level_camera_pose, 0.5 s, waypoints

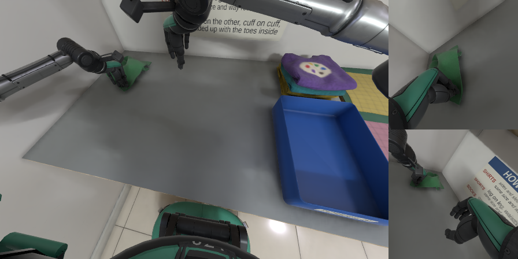R -60 215 393, -6 99 14, -40 -15 90, 36, tips 15 21 125, 21 72 126, 4 72 125, -13 73 121, -28 75 109. L -329 374 485, 0 100 1, 3 1 -100, 0, tips 12 -51 122, 22 -47 125, 2 -50 125, -13 -47 122, -28 -49 109. Base. Head 9 43. Camera 391, -3 84 54, 100 4 0
R485554348494599514460485590036t500500500i500500500m500500500r500500500l500500500 L418594371500600501503501400000t500500500i500500500m500500500r500500500l500500500 B500500500 E500500

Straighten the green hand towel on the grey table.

R485554348494599513460485590035i500499499 L418592370500600500503500400000t506476486i497516492m502509496 E499500
